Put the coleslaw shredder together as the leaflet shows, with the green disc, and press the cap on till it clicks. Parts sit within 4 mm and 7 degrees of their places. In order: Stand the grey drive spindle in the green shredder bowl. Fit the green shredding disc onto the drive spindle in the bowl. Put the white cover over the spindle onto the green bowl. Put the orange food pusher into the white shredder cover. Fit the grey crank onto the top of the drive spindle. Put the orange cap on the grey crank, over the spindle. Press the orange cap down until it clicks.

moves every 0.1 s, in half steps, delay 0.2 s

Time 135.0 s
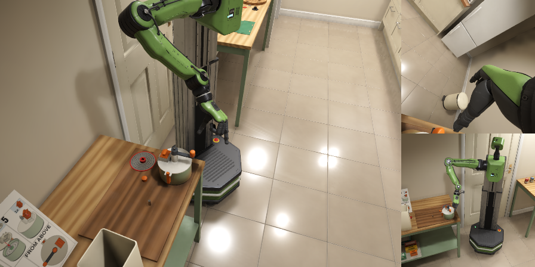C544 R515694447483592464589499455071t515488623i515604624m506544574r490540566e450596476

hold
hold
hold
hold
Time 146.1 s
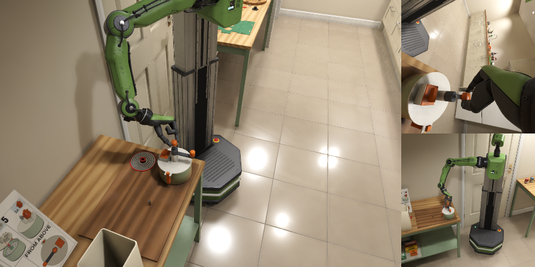C544 R476708452546576454573498569009t515530624i515564626m506545563r490542557e429611495

Re500510500
R500500500
hold
hold
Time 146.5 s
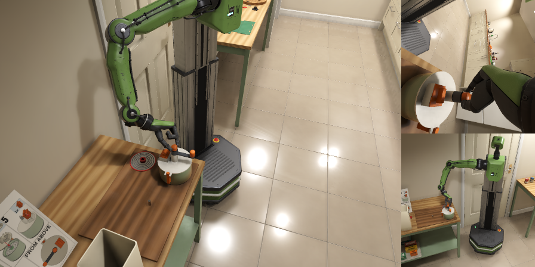C544 R476714452546576454573498569009t515530624i515564626m506545563r490542557e429616495

hold
hold
R500504500
R500508502
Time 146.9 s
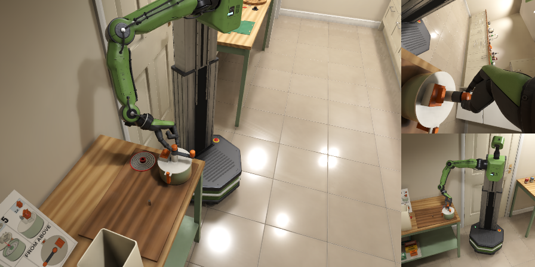C544 R476713452546576454573498568009t515530624i515564626m506545563r490542557e429616495

R500508500
hold
Rt501510498i501490498r500501499
Rt502511497i502489497
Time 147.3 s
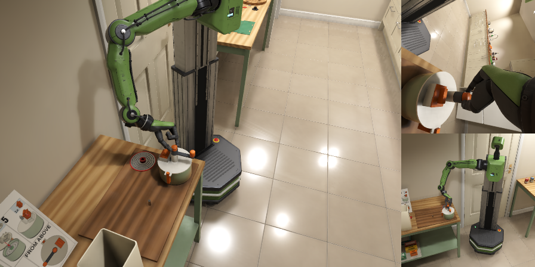C544 R476715452546576454573498569009t515530624i515564626m506545563r490542557e429618495

Rt502513496i502487496
Rt502512497i502488496
Rt501505499i501495499
Rt500499500i500501500
Rt500498500i500502500
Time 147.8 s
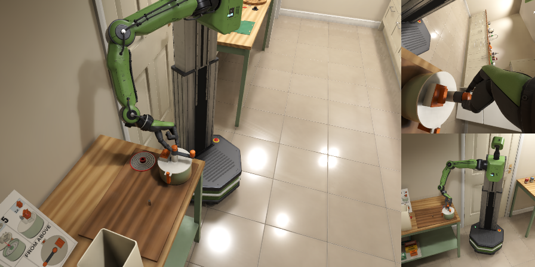C544 R476715452546576454573498569009t515530624i515563625m506545563r490543556e429618495

Rt500497500i499503500
Rt500496500i499504500
Rt501490500i500510500m500500502r500498504
Rt500492500i500508500m500499507r500499505
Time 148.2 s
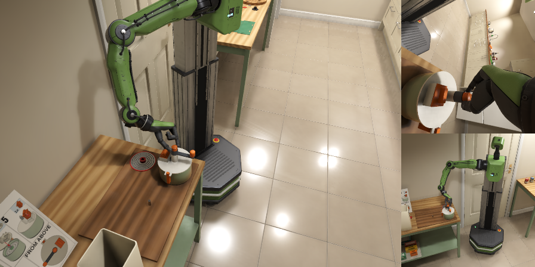C544 R476715452546576454573498569013t514527624i515566626m506545563r490543556e429618495

Rm500498508r500499505
Rt500498500m500499507r500499506
Rm500500505
Rr500499504
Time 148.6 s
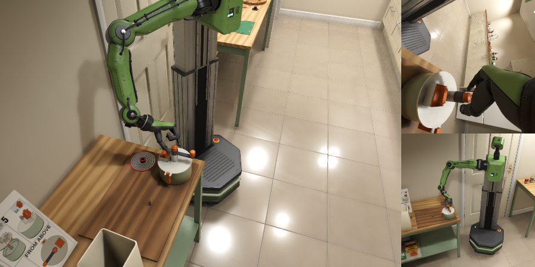C544 R476715452546576454573498569025t514519624i515575626m506543570r490541561e429618495

hold
R500490500502498498500
R500478498505494495500
R500468498508490490500
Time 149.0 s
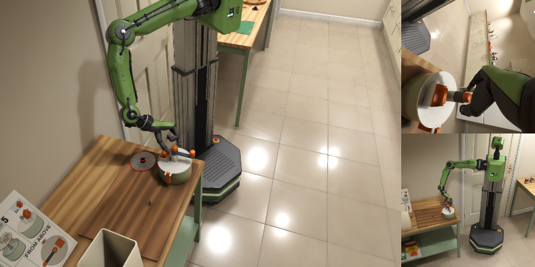C544 R476714452546576454573498569025t515519624i515575626m506543574r490540566e429618495

R500462498510488488500
R500470498509490492500
R500488498504496497500
R500498500
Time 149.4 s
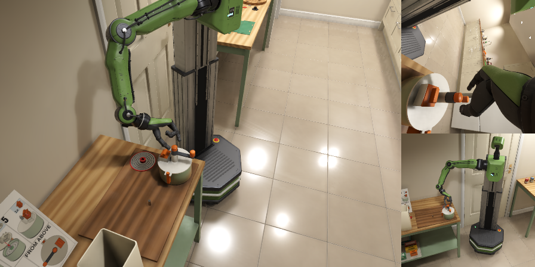C544 R476708452554575462567489573026t515519624i515575626m506543574r490540566e430616494

hold
R500500502
Rt509505501i501503500m500500503
Rt536522496i500526497m499506525r500499513
Rt551543481i505551486m497543550r497517543
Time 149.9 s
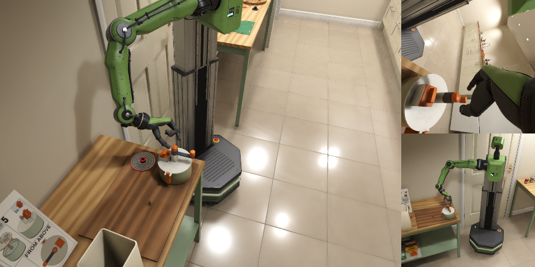C544 R476707452555575463566488574025t515519624i515575626m506543574r490540566e431615493

Rt543560464i510558474m495596533r494566551
Rt509565455i510538479m497597506r493597523
Rt489547465i507516488m503563483r495584492
Rt490522483i503508492m503519488
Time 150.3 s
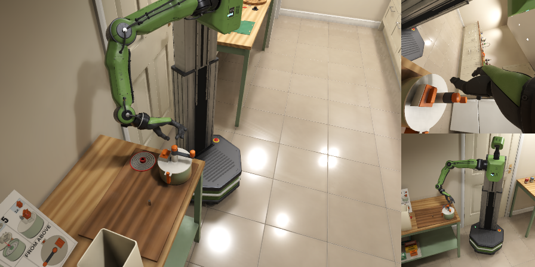C544 R476707452555575463566488574036t571568600i522631609m501609626r486577620e431615493

Rt493504498i499497503m502505496r500511491
Rt498489507i492471520m500475513r501489507
Rt491476513i490437529m500422509r503439516
Rt481462510i493422519m502402473r506407487
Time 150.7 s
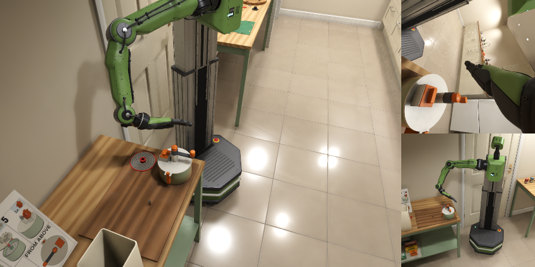C544 R476707452555575463566488574026t560601576i525639602m504646609r483639603e431615493

Rt469456499i498438505m503429452r507419456
Rt473466493i501467497m502473458r504461450
Rt482479496i501489498
Rt492491497i501496499m500499495
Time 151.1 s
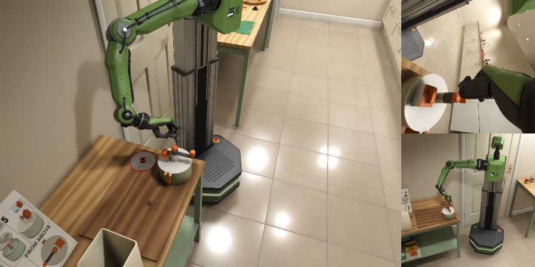C544 R476707452555575463566488574000t535559586i516557627m506545584r489542584e431615493

Rt497498498i501496499r500500497
R500500498511508502500t498499498i501496499
R499500496521518504500i500498499
R499500496527522505500
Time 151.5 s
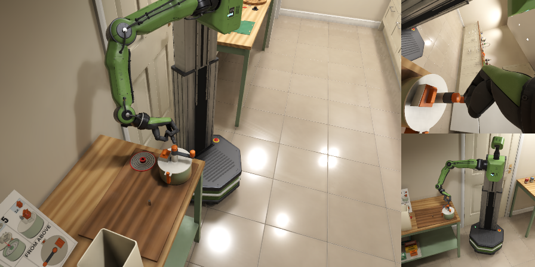C544 R476707452554576464567487573000t523545581i517550625m506544574r490540567e431615493

R500498498529524505500
R501496496529524505500
R501496496529524505500
R499496496531524504500i500502501
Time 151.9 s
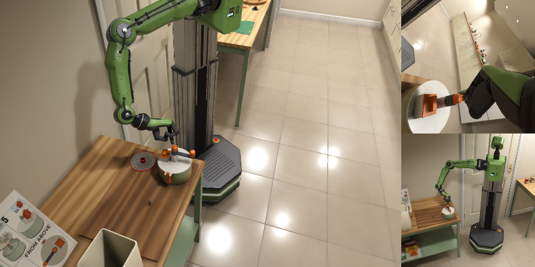C544 R475707451546584472579476557000t521544580i518546624m506544574r490540567e431616493

R499494496531524502500
R502494498529522503500
R504494497529522503500
R503494495529524503500
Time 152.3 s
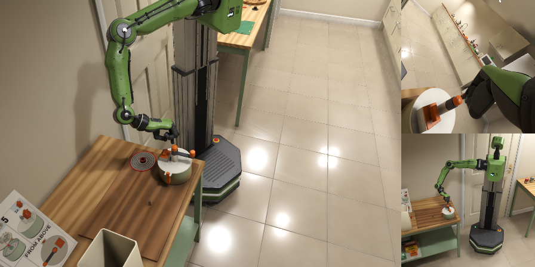C544 R475706451539591484588468536000t521544580i518547624m506544574r490540566e431616493

R503496495529524503500
R504498497529524503500
R504500497527526503500
R504508497521524504500
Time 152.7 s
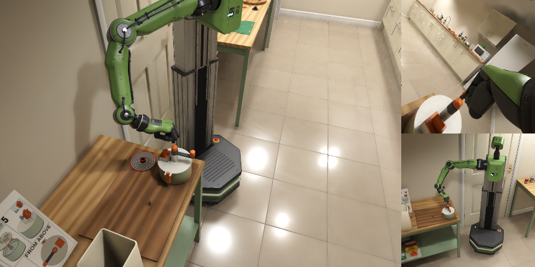C544 R475705451536593498593465512000t521544580i518548625m506544574r490540566e431616493

R504516499515522503500
R504518501507516503500
R502516502498508502500
R500514502496504503500
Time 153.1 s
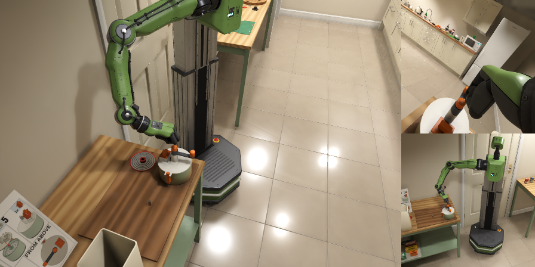C544 R476708451534594506594467491000t521544580i518548625m506544574r490540566e430617494

R499510504
R498506502
R500502502498500500500
hold
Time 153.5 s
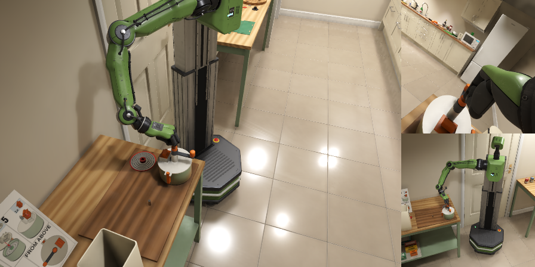C544 R476710451532595503594468489000t521544580i518548625m506544574r490540566e429619495

R500500500
hold
hold
hold
R502502500
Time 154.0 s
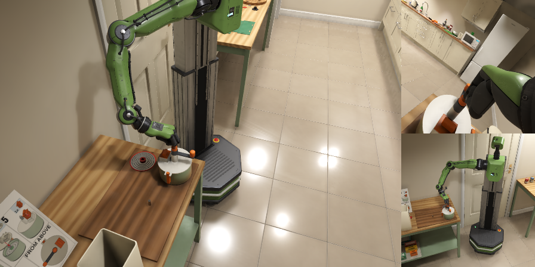C544 R476710451532595502594468489000t521544580i518548625m506544574r490540566e429619496

R500506500498502502500i499500500
R500506500
hold
R500506500500500500500
hold
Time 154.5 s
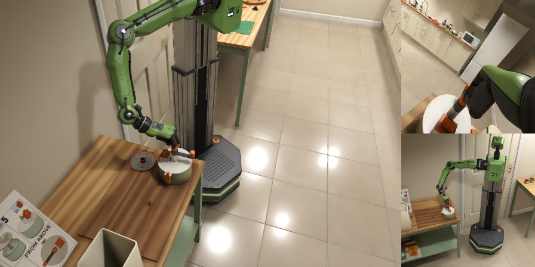C544 R476710451531595501594469489000t521544580i517548625m506544574r490540566e429619496

hold
R498506500
R498508498
R498510498498502502500
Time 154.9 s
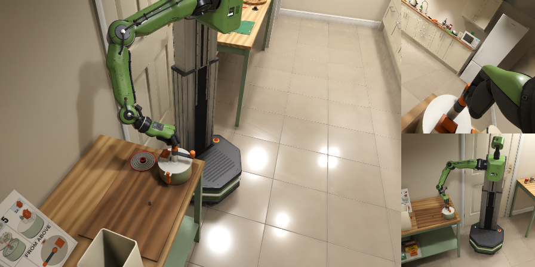C544 R476711451532595501594469489000t521544580i517548625m506544574r490540566e429619496

R498512498
R496512501i500499500
hold
hold
